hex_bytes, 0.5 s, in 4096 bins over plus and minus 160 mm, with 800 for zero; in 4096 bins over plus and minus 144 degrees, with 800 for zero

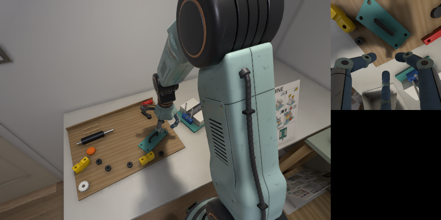R 1 599 442, 0 100 1, 52 -1 85, 43, tips 0 -29 146, 25 15 147, -25 15 147. Base. Head -39 48. Camera 721, 0 74 67, 100 0 0

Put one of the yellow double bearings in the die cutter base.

8984678F0801803624B1E800800800800800800800800800800800800800800
